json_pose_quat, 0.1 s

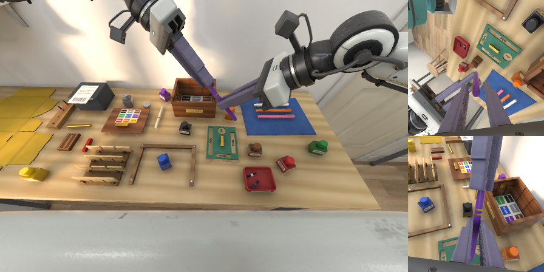R 441 -58 182, 30 64 -71, 91 -42 0, 12. L 466 -4 233, -29 -65 -70, 68 37 -63, 29. Base. Head 0 56. Camera 141 0 453, 56 0 -83, 0 -100 0
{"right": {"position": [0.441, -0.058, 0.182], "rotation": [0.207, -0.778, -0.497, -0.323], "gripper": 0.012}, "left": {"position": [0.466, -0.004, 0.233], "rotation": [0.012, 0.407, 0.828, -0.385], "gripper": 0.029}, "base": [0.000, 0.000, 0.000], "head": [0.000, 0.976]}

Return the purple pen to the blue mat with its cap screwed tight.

{"right": {"gripper": 0.000}, "left": {"rotation": [0.010, 0.410, 0.827, -0.384]}, "head": [-0.002, 0.976]}
